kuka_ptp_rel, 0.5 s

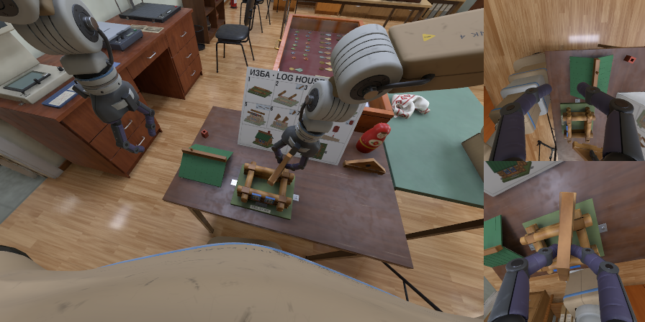R joints 109 15 -109 109 -64 7 -54, 366 -97 155, 7 13 -99, -52 -84 -15, 9, tips 0 -12 145, 0 13 146. L joints 135 37 -121 120 -71 28 -22, 341 273 254, 0 0 -100, 99 -17 0, 36, tips 0 26 146, 0 -26 146. Torso joints 522. Base. Head 5 57. Camera 90 7 578, 54 5 -84, 9 -100 0

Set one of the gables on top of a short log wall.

R: PTP_REL {A1 -2.28, A2 -19.32, A3 -1.27, A4 -16.27, A5 1.75, A6 4.84, A7 -16.41}
R: GRIP(0.0)
L: PTP_REL {A1 -0.04, A2 -0.22, A3 0.08, A4 -0.06, A5 0.02, A6 0.05, A7 0.16}
L: GRIP(35.8)
